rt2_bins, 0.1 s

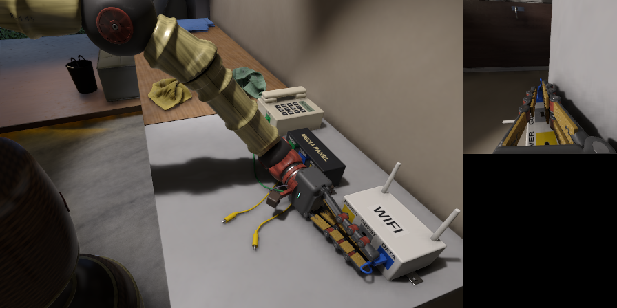R 572 -606 750, -22 -97 -10, -1 10 -99, 13. Camera 228 -643 1175, 51 58 -63, 76 -65 1

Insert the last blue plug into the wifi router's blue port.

0 128 128 128 128 128 128 196
